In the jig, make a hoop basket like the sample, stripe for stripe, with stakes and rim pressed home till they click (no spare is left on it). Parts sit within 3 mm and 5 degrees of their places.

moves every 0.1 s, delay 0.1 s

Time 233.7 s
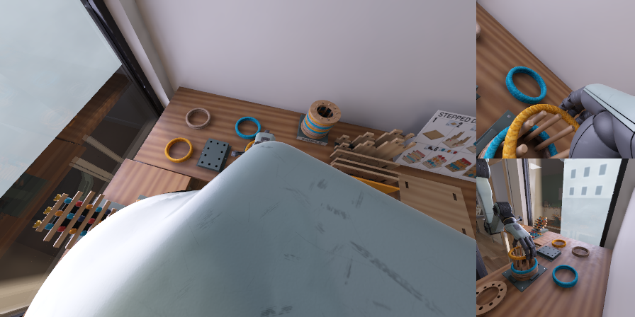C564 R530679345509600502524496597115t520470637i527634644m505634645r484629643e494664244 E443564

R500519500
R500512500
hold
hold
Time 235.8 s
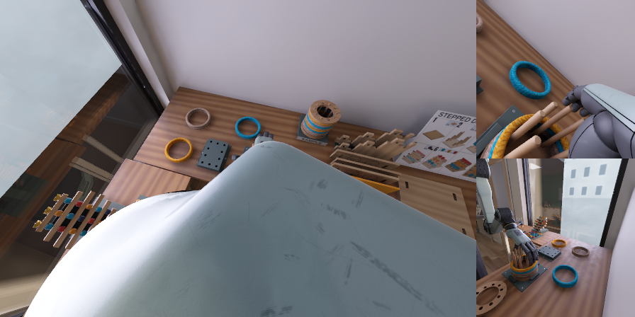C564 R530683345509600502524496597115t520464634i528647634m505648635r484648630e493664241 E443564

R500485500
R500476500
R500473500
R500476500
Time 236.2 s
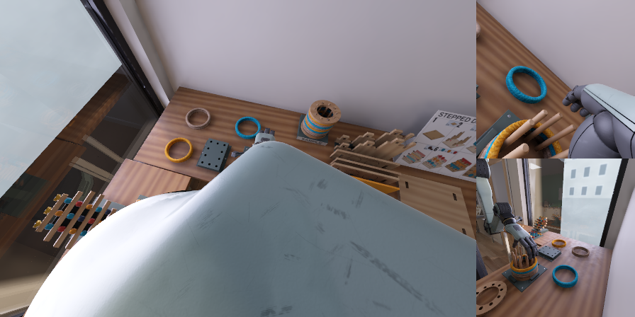C564 R530674345509600502524496597115t520463634i528647634m505648635r484648630e495664246 E443564

R492483507
R478490520500500501500
R466498530
R461504534499499501500
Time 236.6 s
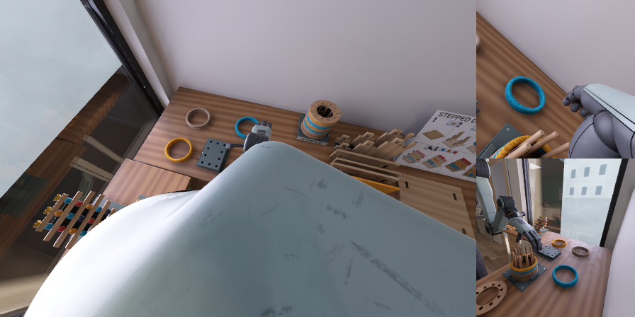C564 R521669353508600502524496597115t520463634i527647634m505648635r484648630e496664254 E443564

R460509535
R461513535501499502500
R461515535501499502500
R462516534
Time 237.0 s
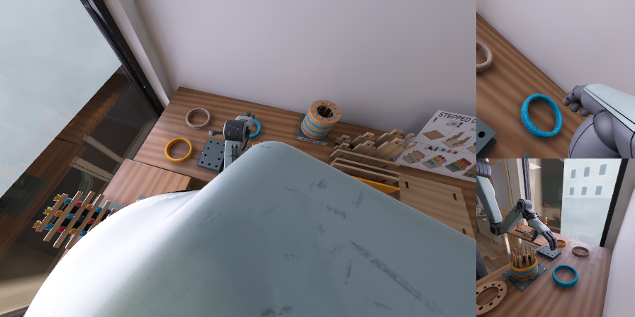C564 R503674368507600501523498597115t520463634i527647634m505648635r484648630e494662263 E443564

R461517535501499502500
R461518535501498502500
R462517534
R462517534501499501500
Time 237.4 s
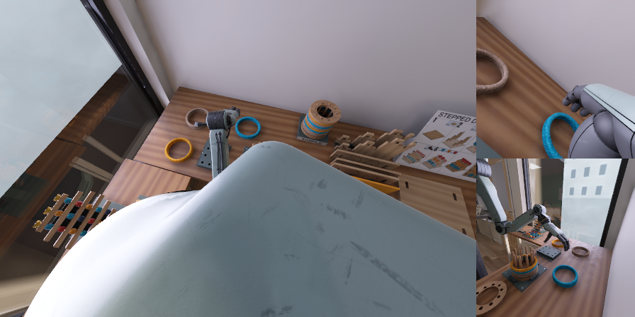C564 R485682383505600501521498598115t520463634i527647634m505648635r484648630e490659274 E443564

R462517534501499502500
R462517535
R462517535501499502500
R462517535
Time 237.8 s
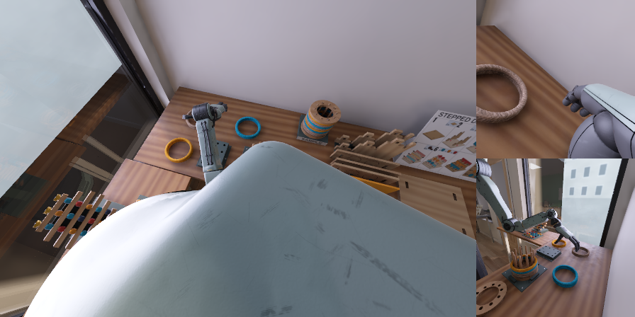C564 R468690399503600501520499598115t520463634i527647634m505648635r484648630e483654286 E443564

R463517534
R464516532501499501500
R467515530501499502500
R471513527
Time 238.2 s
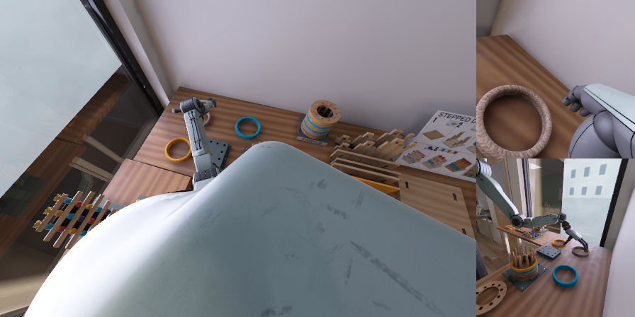C564 R452697413502600500519499598115t520463634i527647634m505648635r484648630e475644300 E443564

R475511524
R478510521502499501500
R483508517
R489506511501500501500
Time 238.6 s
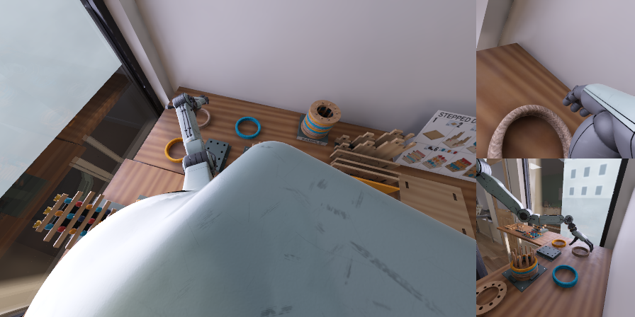C564 R441701422501600501518499598115t520463634i527647634m505648635r484648630e469634310 E443564

hold
hold
hold
hold
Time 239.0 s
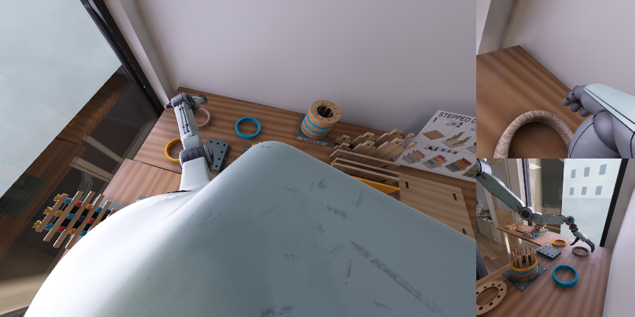C564 R440702423501600502518498598115t520463634i527647634m505648635r484648630e468633312 E443564

hold
R499508501
R499516500
R500516499
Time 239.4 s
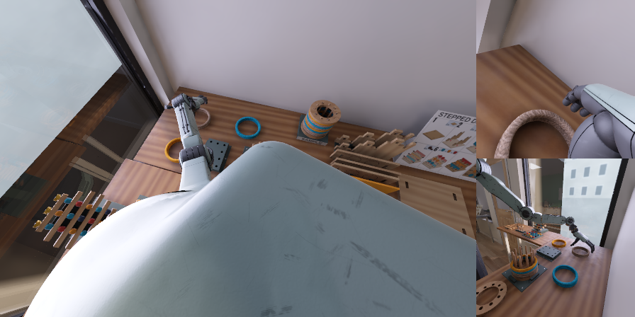C564 R440705424501600502518498598115t520463634i527647634m505648635r484648630e467632313 E443564

R500513500
R500507500
hold
hold
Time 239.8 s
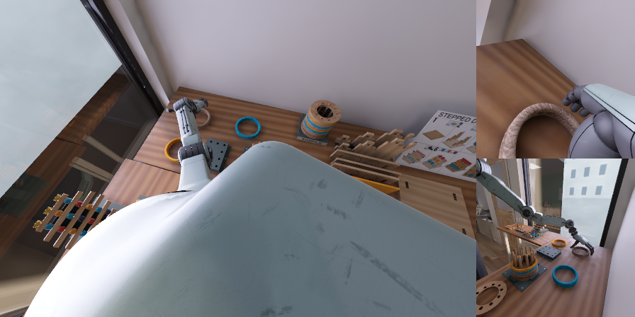C564 R440709423501600502518498598115t520463634i527647634m505648635r484648630e467631313 E443564

Rt500502502i500498502m500498502r500499501
Rt500506504i500494505m500494505r500496504
Rt500510506i500491507m500491507r500492507
Rt500503503i500489508m500489508r500490508
Rt500497497i500489507m500489507r500489508
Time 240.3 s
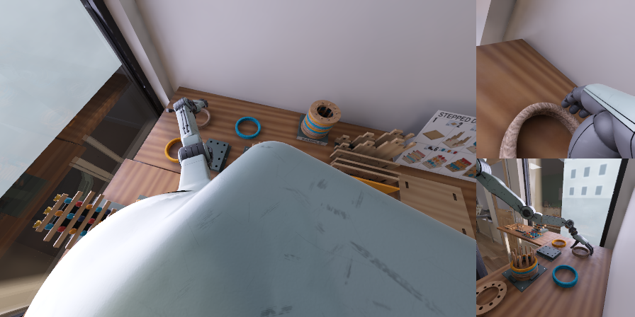C564 R440709423501600502518498598115t520468637i527641639m505641640r484643635e467631314 E443564

Rt500497497i500499500m500500499r500494504
Rt500501499
Rt500504503i500501499m500501499r500499501
Rt500504503i500498501m500499501r500498502
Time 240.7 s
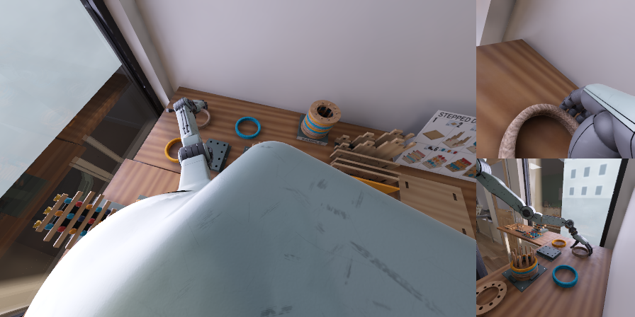C564 R440709423501600502518498598115t520465634i528638641m505639641r484635640e467631313 E443564

hold
hold
Rm500499500r500498500
R500499500
R500496500
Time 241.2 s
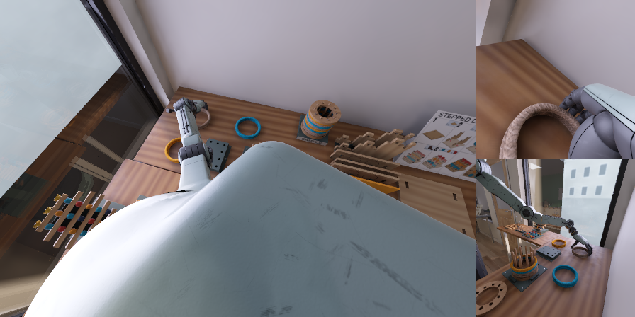C564 R440709423501600502518498598115t520468637i528637642m505637643r484633642e467631313 E443564

R500492500
R500485500
R501480499
R509482491
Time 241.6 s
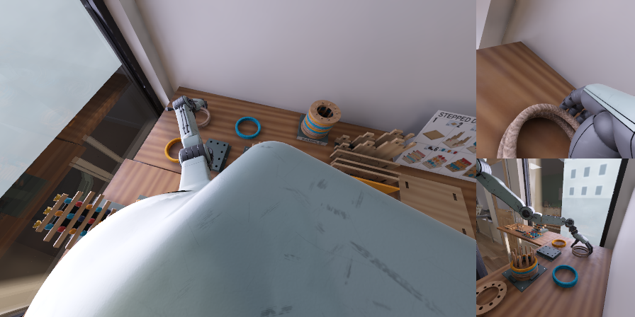C564 R440704423501600502518498598115t520468637i528637642m505637643r484632642e468633311 E443564

R518487483t499501500m500499501r500501500
R523488479
R527486477500501499500
R530485474i500498501r500499500
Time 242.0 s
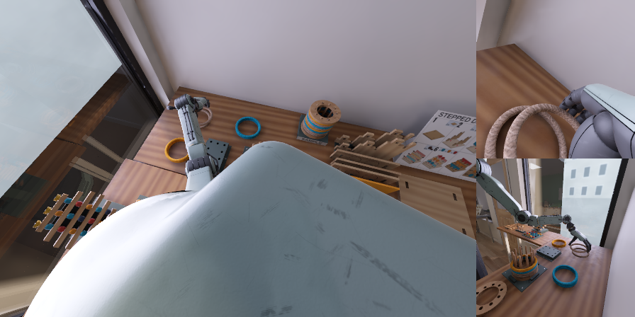C564 R448697416501600502518497598115t519469637i528637642m505637643r484633642e474644301 E443564

R532484471
R535482469499501499500
R536481468m500499500
R536481468499501498500
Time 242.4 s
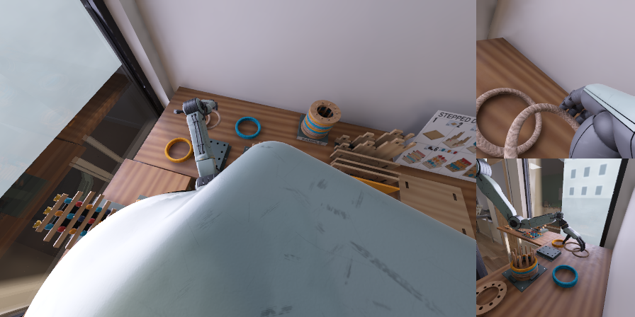C564 R463689403502600503520497598115t519470637i527636642m505637643r484632642e482653288 E443564

R536482468t500501500i500498501r500501500
R536482469
R536481469499501499500
R536481468
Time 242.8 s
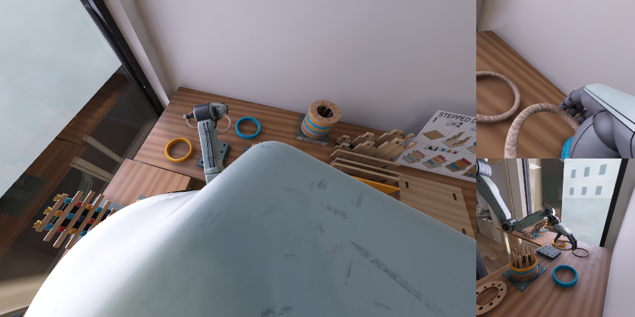C564 R479681389503600503520496598115t520472638i527637642m505636643r484633642e488658277 E443564

R536481468499501498500
R536482468t500498499m500498501r500499500
R536483468
R537484468499501499500
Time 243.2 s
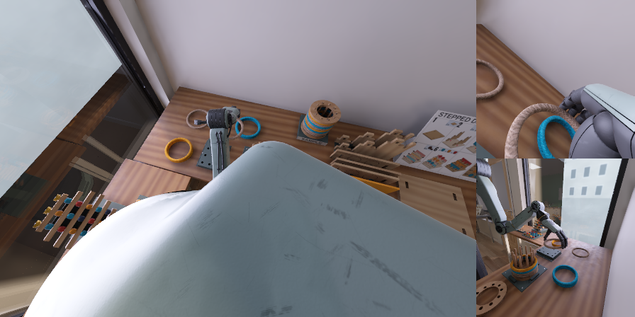C564 R495673375505600503521496598115t520472638i527636642m505636644r484633642e493661268 E443564

R538488468
R538493467499501498500
R538496466
R538498466499501499500
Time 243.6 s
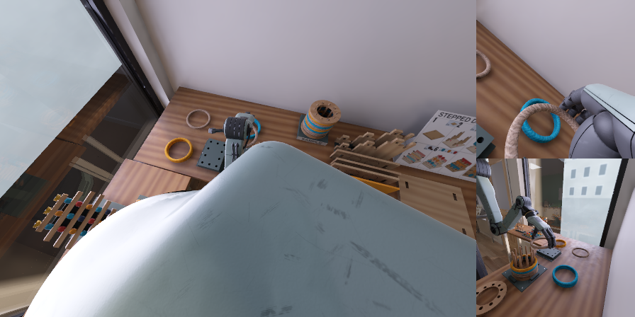C564 R511668361506600503523496597115t520472638i527636643m505635644r484632642e496663259 E443564

R538499467499501499500t499499500i500497502m500498501
R536499469500501498500
R526503477
R514506488499501499500
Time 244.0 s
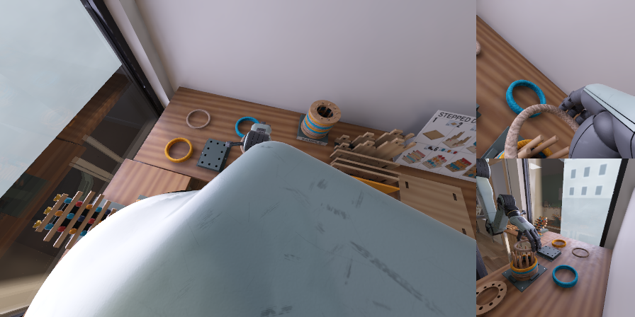C564 R527667347507600503523495597115t519471638i527634644m505634645r484632642e496664250 E443564

R505505496t501501501
hold
hold
hold
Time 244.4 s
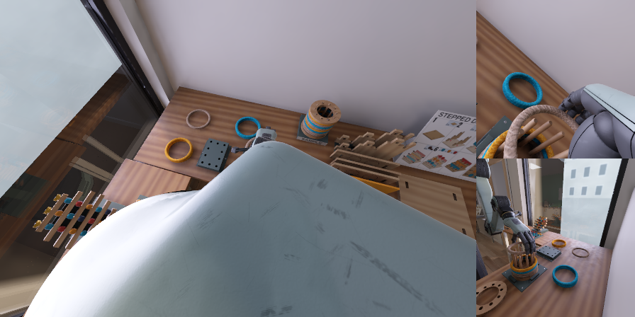C564 R529669345508600502524496597115t520471638i527634644m505634645r484632642e496664249 E443564

R501506499501500503500
R501513498502500505500t499502500i500498501m500499501
R501514498502500504500
R500512499
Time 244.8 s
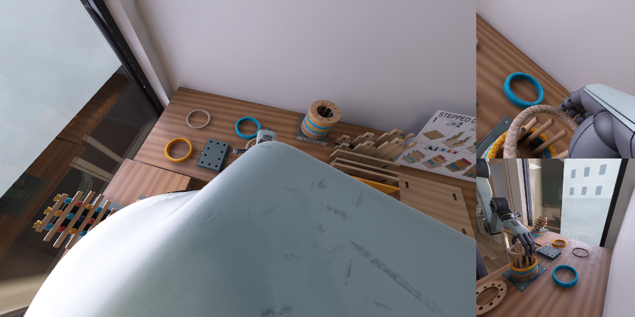C564 R529673344503600504524495597115t520471638i527634644m505634645r484632642e495664246 E443564

R500515500
R499521500
R499521500
R500519500
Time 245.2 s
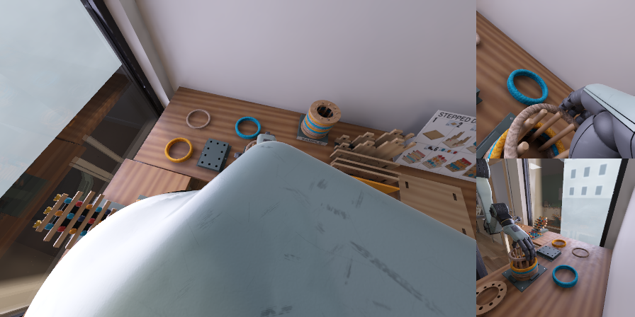C564 R529680344502600504524495597115t520472638i528636643m505635645r484633642e493664242 E443564

R500511500
R500503500
R500500500
hold
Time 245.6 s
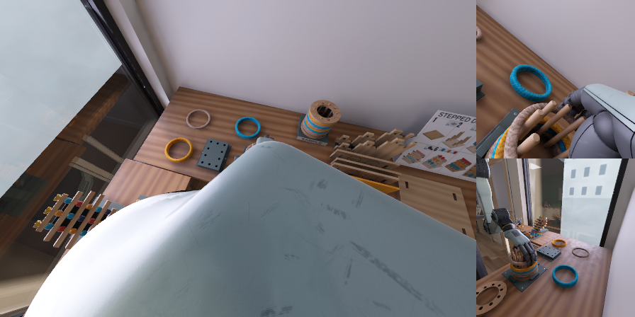C564 R529684344503600504524495597115t520471638i528638643m505637645r484634641e492664240 E443564

Ri499496502r500499500
Rt500501500i500498501m500498500r500499500
R500499500t499500500i500499500m500499500r500499500
Rt499499500i500499500m500499500r501500500
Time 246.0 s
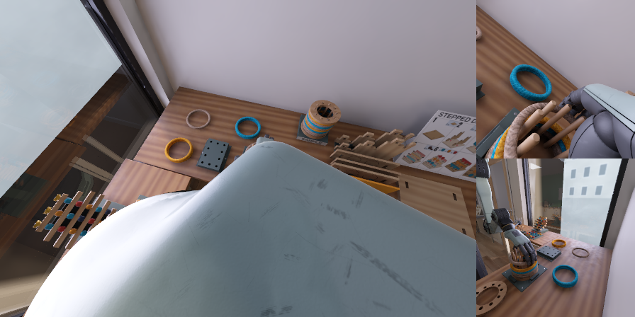C564 R529684344503600505524495597115t521471638i528640642m505639644r484635641e492664240 E443564

Rt499498500i500499500m500500499r500501499
Rt499498499i500500499
Rt500496498i500502498m500502498r500503498
Rt499493493i499507493m500508493r500509494
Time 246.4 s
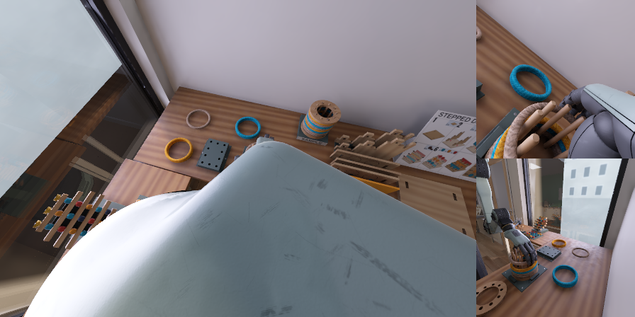C564 R529684344503600505524495597115t520468637i528640640m505640643r484636640e492664240 E443564

Rt500493491i499510491m500511489r500509493
Rt500497495i499506494m500507492r500509493
Rt500501499m500502497r500506495
Rt500501503i500499501
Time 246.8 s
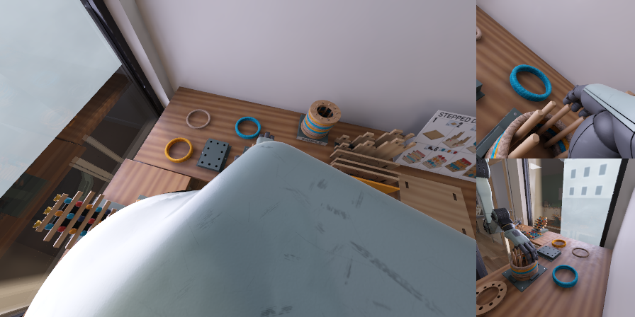C564 R529684344503600505524495597115t520462630i527648633m505649633r484647632e492664240 E443564

hold
Rt500501503
hold
Rt500501501
R500498500
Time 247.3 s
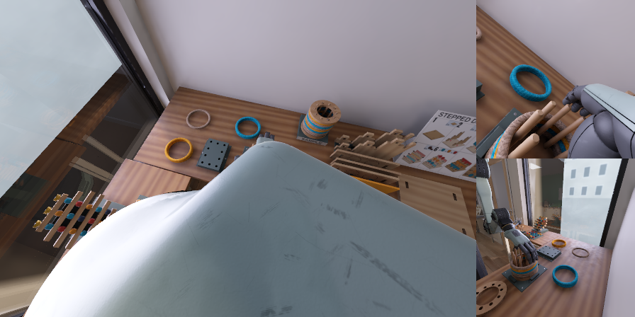C564 R529684344503600505524495597115t519464634i527648634m505648634r484648630e492664240 E443564

R500494500
R500489500
R500480500
R500473500
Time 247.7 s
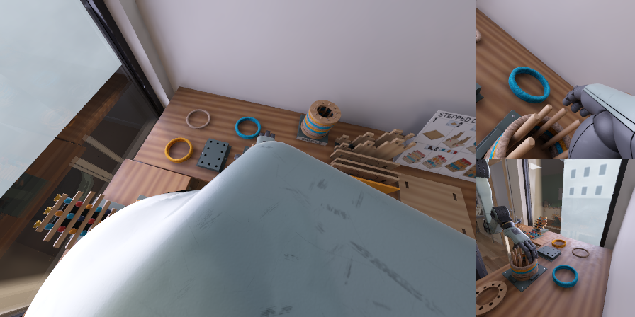C564 R529679344503600505524495597115t519464634i527647634m505648634r484648630e493664243 E443564

R500474500
R499479503
R497487517
R494493533
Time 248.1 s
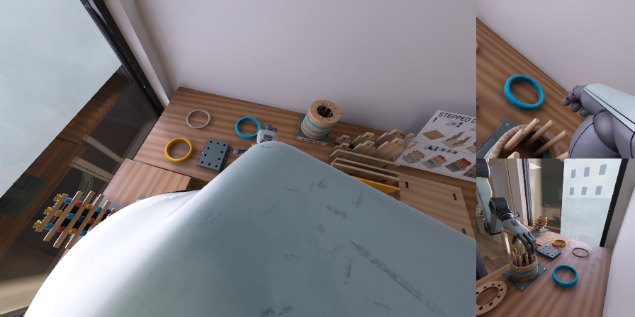C564 R529669348503600505524495597115t519464634i527647634m505648634r484648630e497664251 E443564

R492498544499499501500
R491500548499499501500
R491500549
R491502547500499500500
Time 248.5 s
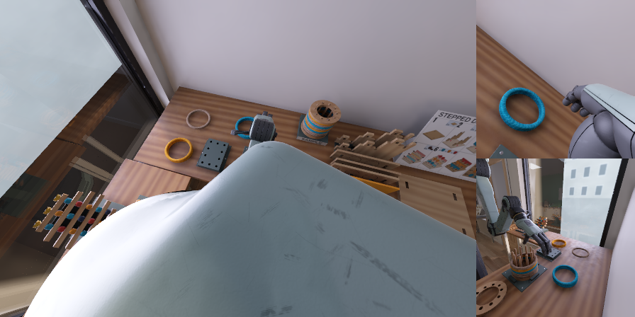C564 R525669368502600503524497597115t519464634i527647634m505648634r484648630e501661267 E443564

R491509545
R492518543
R493528538501500501500
R494536532
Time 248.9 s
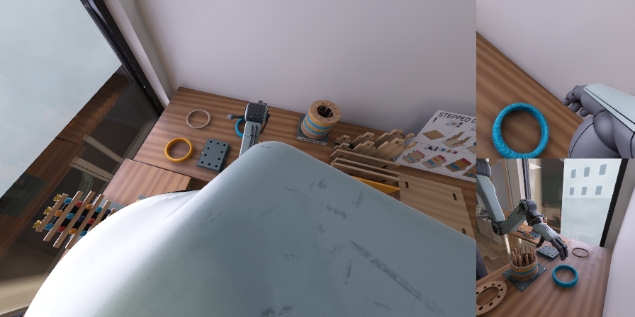C564 R521677387501600501523498597115t519464634i527647634m505648634r484649630e501657280 E443564

R495539529501499500500
R495539528501499500500
R495538527
R495536525501500500500
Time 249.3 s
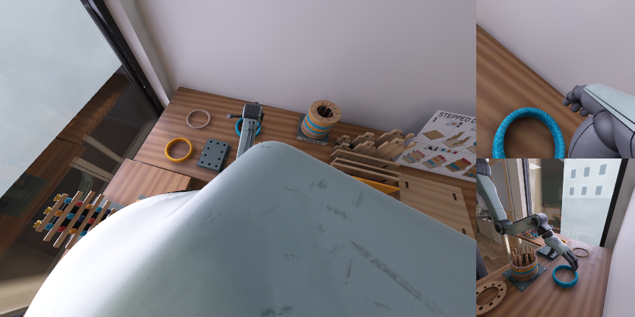C564 R519693400500600501522499598115t519464634i527647634m505648634r484649630e501654286 E443564

R497527518
R498517511
R499508505
R500502501
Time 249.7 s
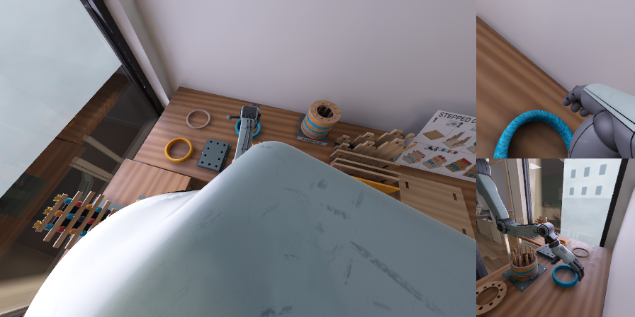C564 R517702406501600501521499598115t519464634i527647634m505648634r484649630e501652290 E443564

hold
hold
R500509499
R500516499
